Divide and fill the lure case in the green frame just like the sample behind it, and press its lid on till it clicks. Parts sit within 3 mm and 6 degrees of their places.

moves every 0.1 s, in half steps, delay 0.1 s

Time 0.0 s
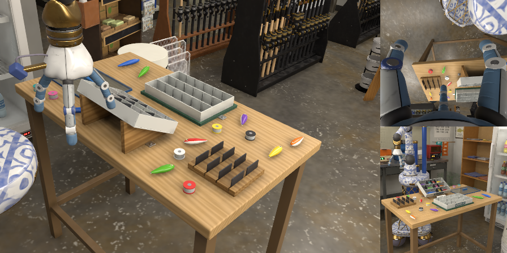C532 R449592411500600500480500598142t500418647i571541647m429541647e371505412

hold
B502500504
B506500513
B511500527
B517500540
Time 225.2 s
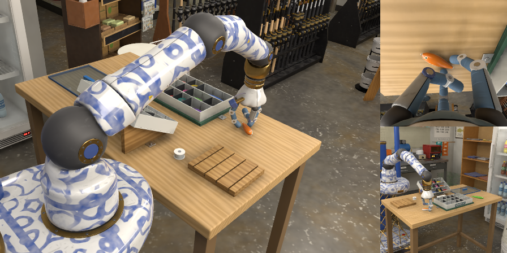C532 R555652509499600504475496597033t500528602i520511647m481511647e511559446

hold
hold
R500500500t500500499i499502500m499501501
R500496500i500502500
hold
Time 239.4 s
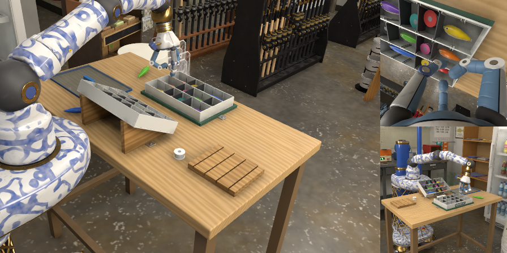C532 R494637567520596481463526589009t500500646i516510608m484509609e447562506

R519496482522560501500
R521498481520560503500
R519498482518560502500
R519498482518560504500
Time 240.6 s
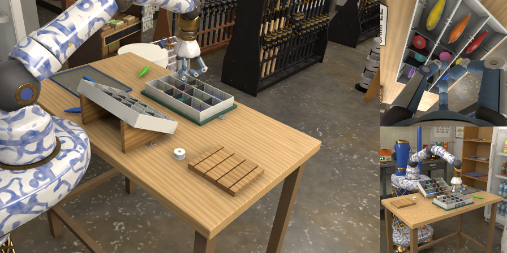C532 R505636556500600500570500572009t500500646i516510608m484509609e457551495

hold
R500500500
R506512501
R512524500
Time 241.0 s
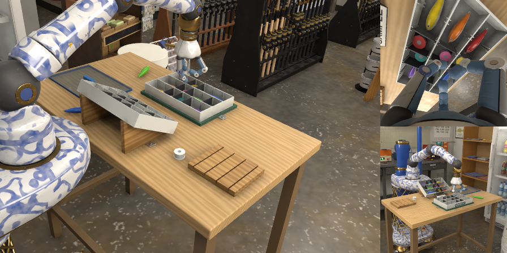C532 R506637556500600500570500572009t500500646i516510608m484509609e457552495

R512530500
R506530501
R504524503
R505518505
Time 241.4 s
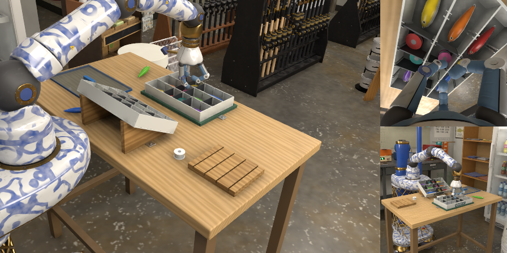C532 R508644557500600500569500572009t500500646i516510608m484509609e459556496

R503514505
R502510502
R498504500
R494502497
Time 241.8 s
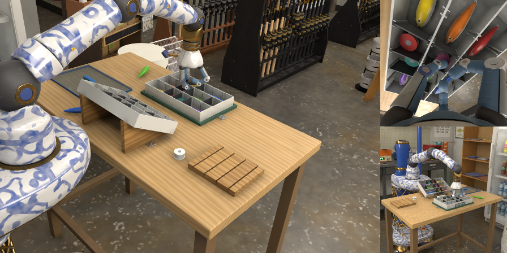C532 R508646557500600500569500572009t500500646i516510608m484509609e459558497

R490500497
R488500496
R490500497t500499501
R492500497
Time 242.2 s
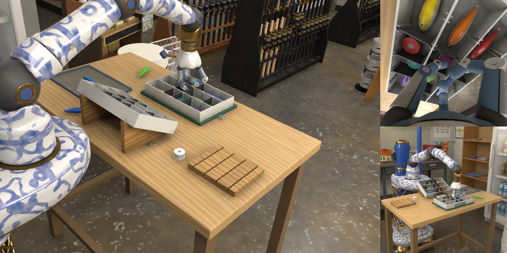C532 R506646556500600500569500572010t500501646i516510608m484509609e458556496

hold
R498498500
R500494500
R500490500
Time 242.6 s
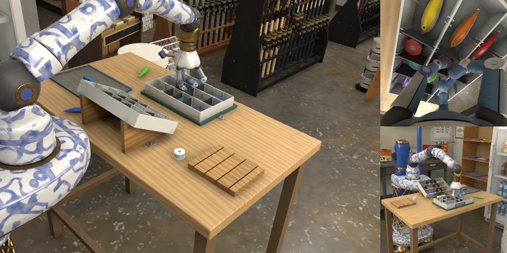C532 R505645556500600500569500572009t500500647i516510608m484509609e458555496

R500480498
R498472498
R494462497
R494460499
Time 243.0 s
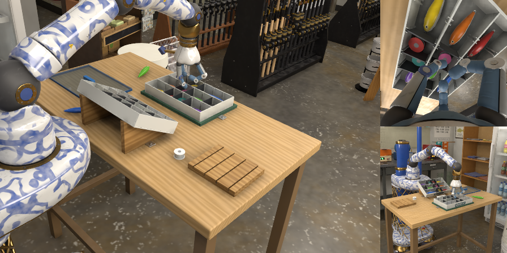C532 R505639556500600500569500572009t500500647i516510608m484509609e457552495

R496472499
R498490500500502500500
hold
hold
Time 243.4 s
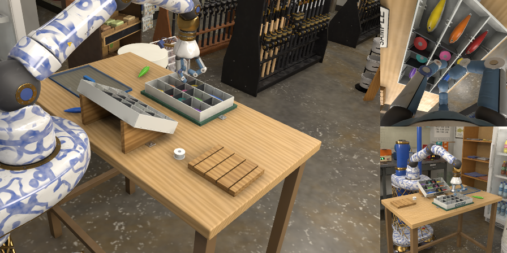C532 R504636556500600500570500571009t500500647i516510608m484509609e456550494

R508512499
R514524500
R514530502
R506530503
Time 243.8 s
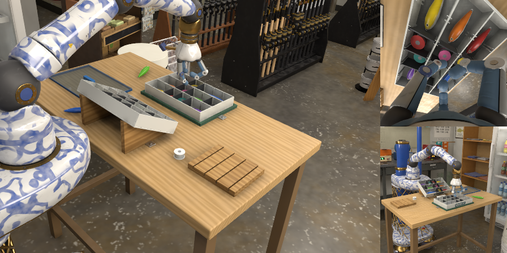C532 R507641556500600500570500571009t500500647i516510608m484509609e458553495

R502526502
R502522502
R504514503
R502510500
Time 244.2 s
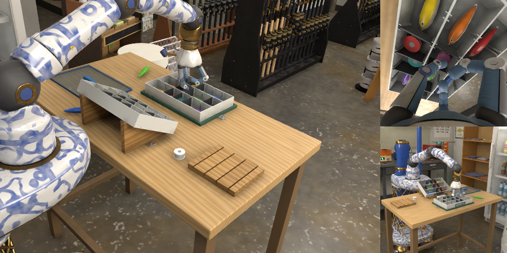C532 R507645556500600500570500571009t500500647i516510608m484509609e459556496

R498506500
R496502499
R494500499
R494500497
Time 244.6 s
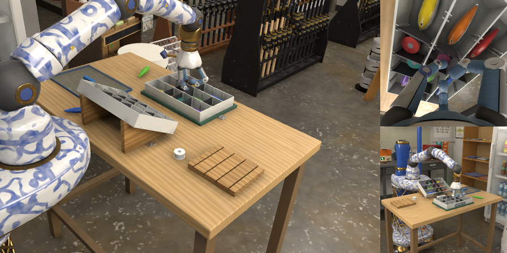C532 R506646556500600500570500571010t500501646i516510608m484509609e458556496

R494500497
hold
R498500500
hold
R498496500t500498501
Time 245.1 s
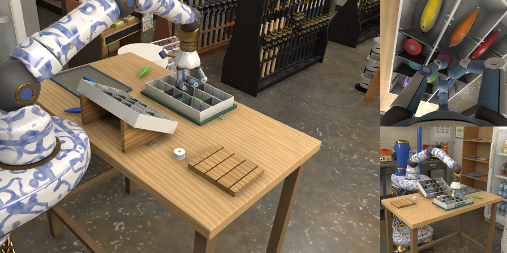C532 R506646556500600500570500571010t500501646i516510608m484509609e458555496

R500490500
R500480500t500499500
R498470498
R494462497t500501500
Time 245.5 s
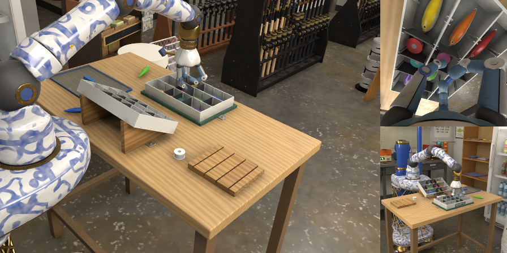C532 R506642556500600500570500571010t500499647i516510608m484509609e457553495

R494460499t500501500
R496472499
hold
hold
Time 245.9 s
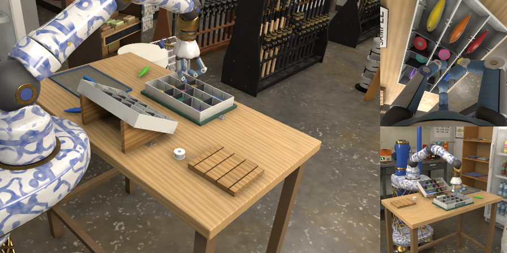C532 R505636556500600500570500571009t500500647i516510608m484509609e456550494

hold
R489498488501524508500
R481498475502546516500
R480500471501554520500
R481500475499556522500
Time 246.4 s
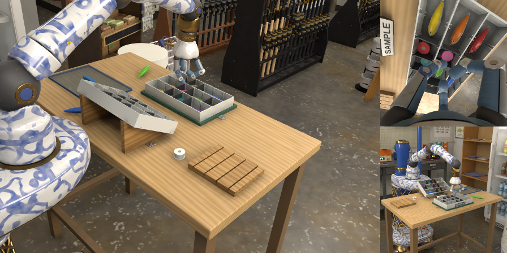C532 R502636552493600502583505555009t500500647i516510608m484509609e457547492

R483500479497558522500
R485500480495556522500
R483500477493554523500
R483500477492554525500
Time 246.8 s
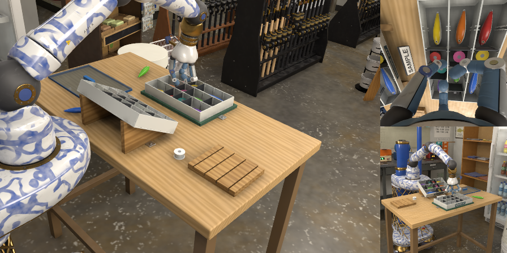C532 R498636548479598505597520516009t500500647i516510608m484509609e459546489

R479500475491554525500
R479500475489548521500
R486500482492530513500
hold
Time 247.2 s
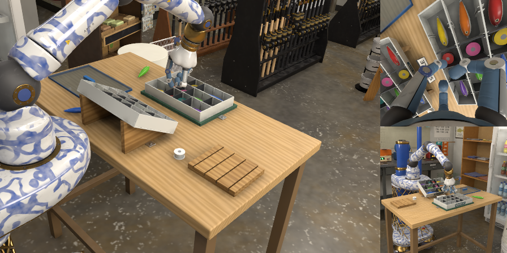C532 R493636543466594509591535477009t500500647i516510608m484509609e460544487

hold
hold
R506526501500500500500
R510548499500502500500
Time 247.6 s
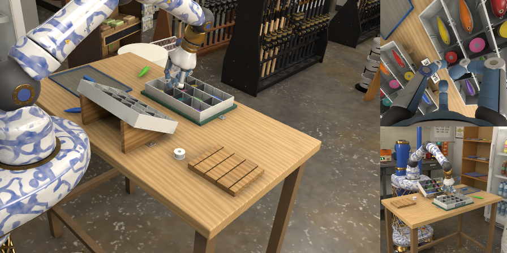C532 R493638543466593509591536477009t500500647i516510608m484509609e461546487

R506544499
R499526496
R495514495500500500500
R498510498
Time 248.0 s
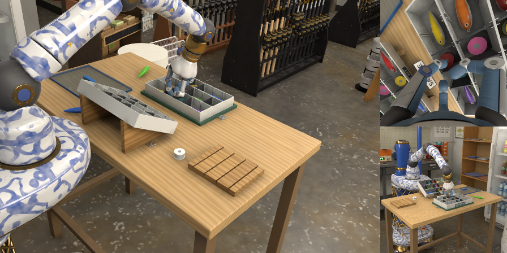C532 R494645542465593509590536476009t500500647i516510608m484509609e462548488

R502506502
R501502504
R503500506
R503500508
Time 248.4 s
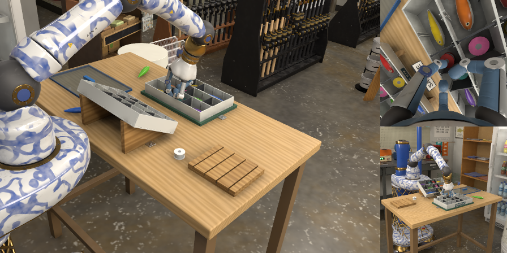C532 R494646543465593509590536476009t500500647i516510608m484509609e462550489

R503500508
R501500506
R501500504
hold
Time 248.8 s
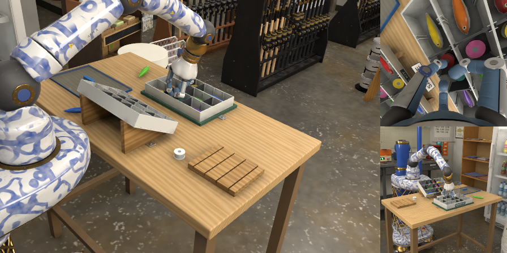C532 R494646544465593509590536476009t500500647i516510608m484509609e463551489

R500496500
R500490500
R500480500
R500470500
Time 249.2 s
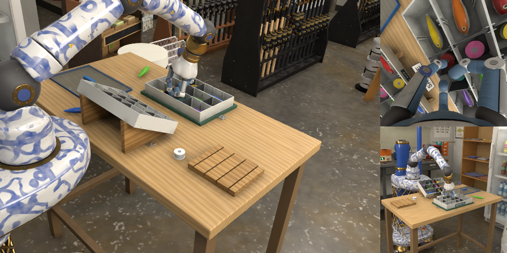C532 R495644544465593509590536476009t500500647i516510608m484509609e462550489

R493462495
R485460490
R487472490
hold
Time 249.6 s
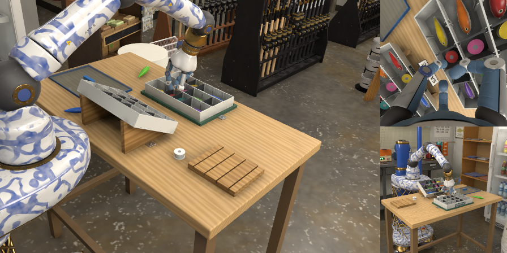C532 R493637543466593509590536476009t500500647i516510608m484509609e460544487

hold
hold
R514500498500482500500
R529502496500466498500
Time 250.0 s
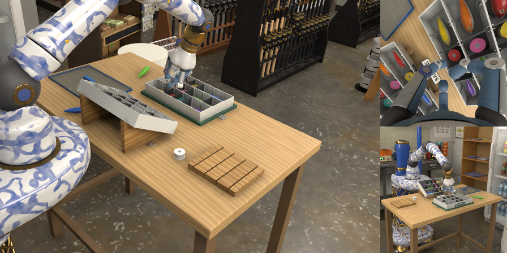C532 R493636543465593509591536477009t500500647i516510608m484509609e461546487

R533504494500458498500
R527506494500456498500
R525510495500456500500
R525514495500458502500
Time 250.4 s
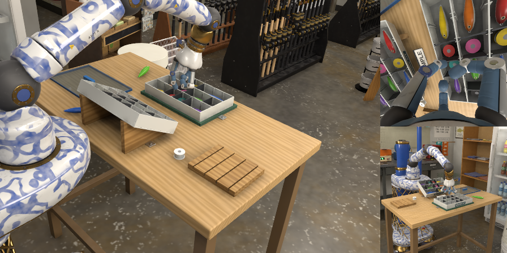C532 R499637542465594498593535506009t500500647i516510608m484509609e465555490

R523524497500468502500
R519532497500480500500
R512530500
R508522503500498500500
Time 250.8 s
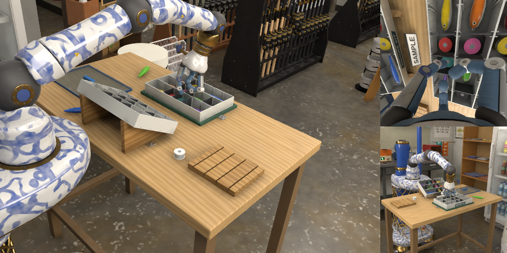C532 R504644541465593491590536525009t500500647i516510608m484509609e468565492

R503516505
R500512502
R498504500
R499500496
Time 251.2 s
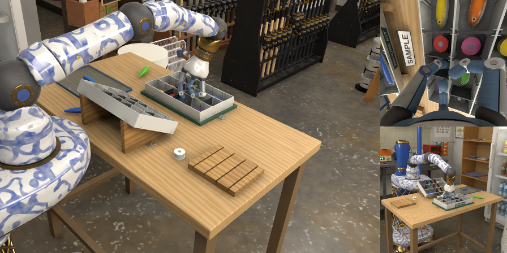C532 R504646541465593490590536525010t500500647i516510608m484509609e469568493

R499500492
R497500490
R497502492t500499500
R497500494
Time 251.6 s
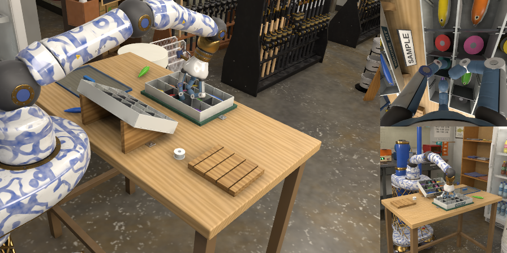C532 R504646540465593491590536525010t500501647i516510608m484509609e468565492

hold
hold
R500496500
R500490500
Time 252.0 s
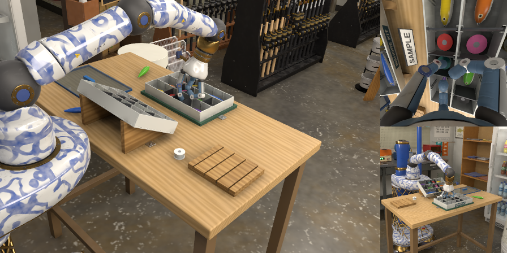C532 R503646539465593491590536525009t500500647i516510608m484509609e468564492

R500480500
R497472495
R490462486
R483458479
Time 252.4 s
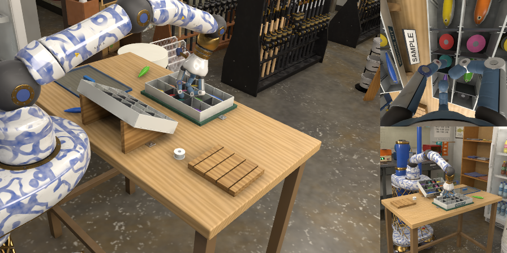C532 R503640538465593491590536525009t500500647i516510608m484509609e467559490

R486472484
R495490493
hold
hold
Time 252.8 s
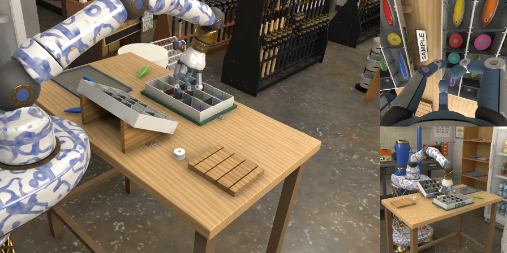C532 R501637536465593491590536525009t500500647i516510608m484509609e466554489

R509498521507484495500
R518498543516468488500
R521498549520458485500
R518498547523454483500
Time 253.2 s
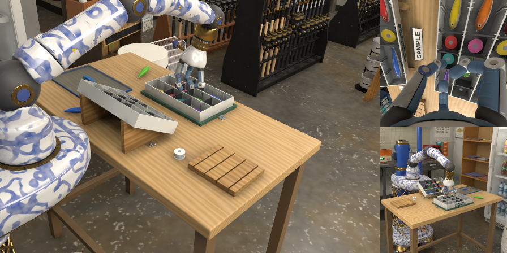C532 R504637542472596493586529541010t500500647i516510608m484509609e465557491

R518500545521452481500
R516498543519450480500
R517498541517450480500
R517498541515450478500
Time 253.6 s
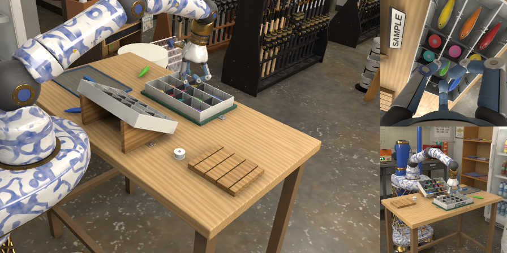C532 R508636552488599500565508576010t500500647i516510608m484509609e463557493

R518500543513450478500
R518500547513450478500
R519500549509456479500
R520498545507464481500
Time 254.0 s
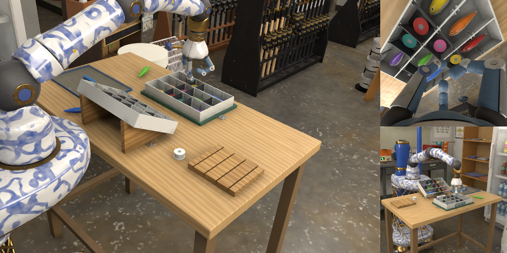C532 R512637561501600506537495593010t500500647i516510608m484509609e461559496

R512500528504478488500
R505500511
hold
hold
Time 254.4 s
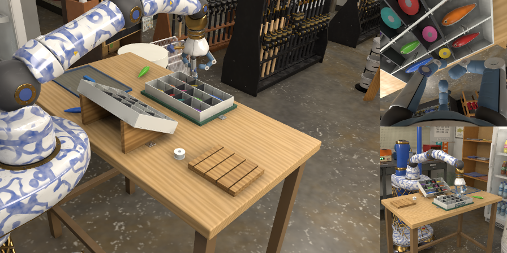C532 R514637566506599508524491597010t500500647i516510608m484509609e461562497

R497510506
R496522512
R498532512
R501532506
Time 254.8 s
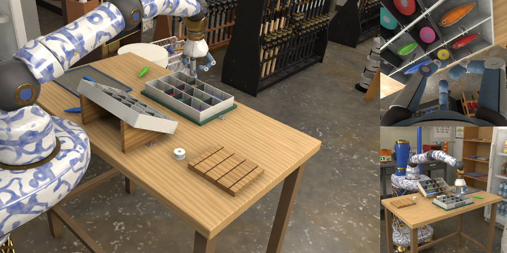C532 R514641568506599508524491597010t500500647i516510608m484509609e461566499

R502526502
R502520502
R502514500
R500510498
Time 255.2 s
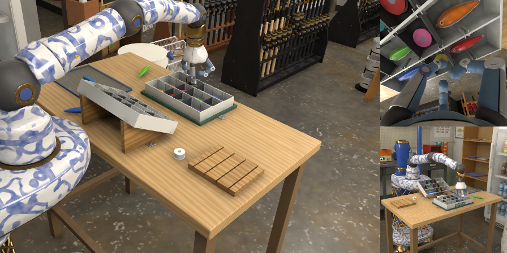C532 R514645568507599508524491597010t500500647i516510608m484509609e462569499

R501504496
R501500496
R501500494
R501500492
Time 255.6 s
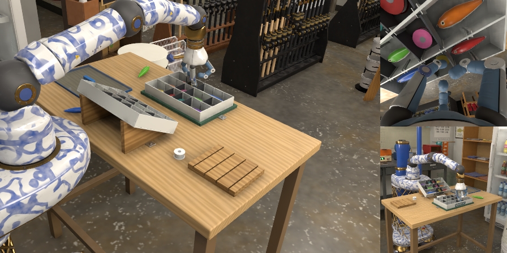C532 R514646568507599508524491597009t500500646i516510608m484509609e462567499

hold
hold
R500494500t500500501
R500488500
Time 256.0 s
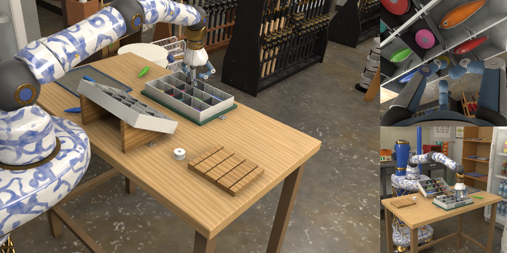C532 R515646567507599508524491597009t500500646i516510608m484509609e462566498

R500480500
R498472498
R499464496t500500499
R501458494
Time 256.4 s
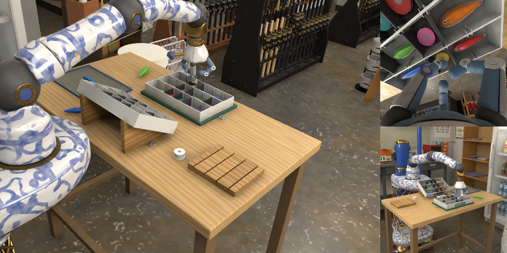C532 R514640566507599508524491597009t500500647i516510608m484509609e461563498

R503472494
hold
hold
hold
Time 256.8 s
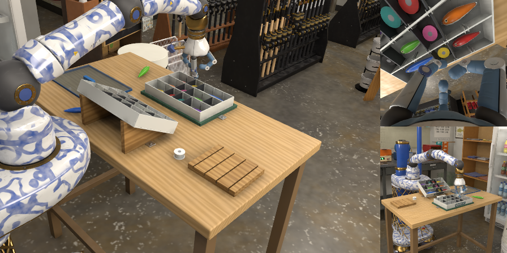C532 R515637566507599508524491597009t500500646i516510608m484509609e461562497

R488500511495478493500
R477500521490454484500
R475500523486444482500
R479498519484442484500
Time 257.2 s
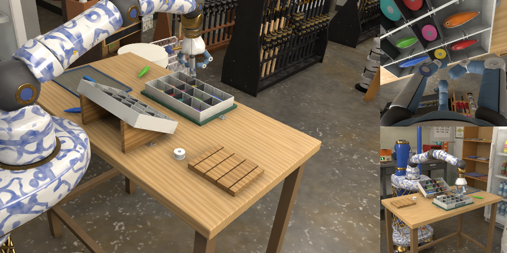C532 R511636569513599505497496600009t500500646i516510608m484509609e458562500

R482500516482444485500
R481500518482444485500
R482500516480444485500
R482500516480444485500
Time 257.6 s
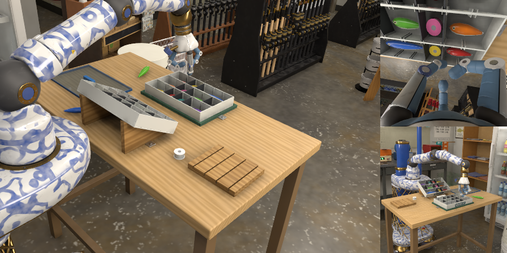C532 R508636572523597498457512589009t500500646i516510608m484509609e453563504

R481500518478444487500
R481500518475446489500
R477502519473448488500
R477502521475452491500
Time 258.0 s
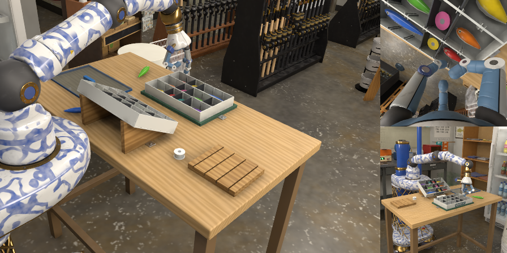C532 R504637576533594492427530562009t500500646i516510608m484509609e448567508

R484500514485470494500
R495500503494488497500
hold
hold
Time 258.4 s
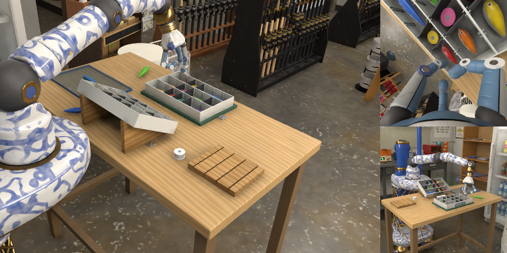C532 R502636578537593491420537548009t500500646i516510608m484509609e446570510

R514506490496480501500
R525514479492460503500
R525526479492462503500
R516538488494474503500
